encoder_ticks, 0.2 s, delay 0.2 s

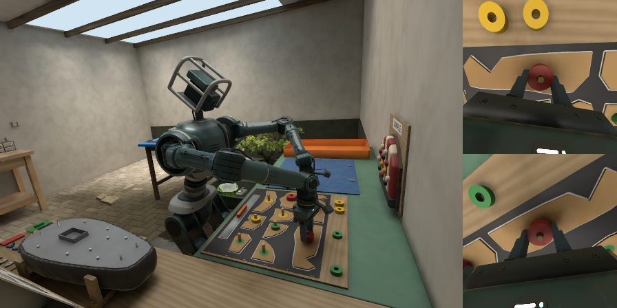R joints 93 25 -115 82 -84 66 -110, 515 -131 33, 1 0 -100, -26 -97 0, 44. L joints 93 28 -115 94 80 -59 55, 510 110 35, 21 -5 -98, -25 -97 -1, 44. Torso joints 399. Base. Camera 637 -907 559, -44 86 -25, 90 43 -10
3101,2336,739,2980,1090,2803,794,44,3104,2368,740,3115,2956,1374,2678,44,399,0,0,2048

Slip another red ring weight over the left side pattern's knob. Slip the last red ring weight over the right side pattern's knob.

3095,2335,737,2978,1085,2798,794,35,3099,2368,738,3115,2950,1378,2682,35,399,0,0,2048
